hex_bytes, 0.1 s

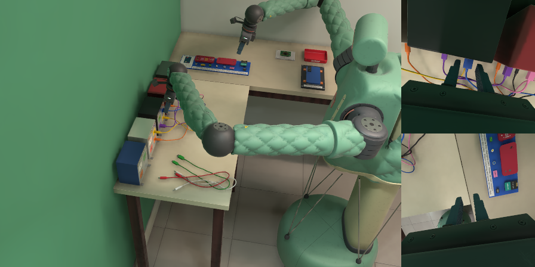R 207 1165 1872, -26 97 5, 19 0 98, 23. L -141 1266 1537, -25 97 5, 19 -1 98, 32. Base. Camera 1366, 1 68 73, 100 -1 0

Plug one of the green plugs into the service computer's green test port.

800800800800800800CAA7A175A7C07EA800853B49800800800
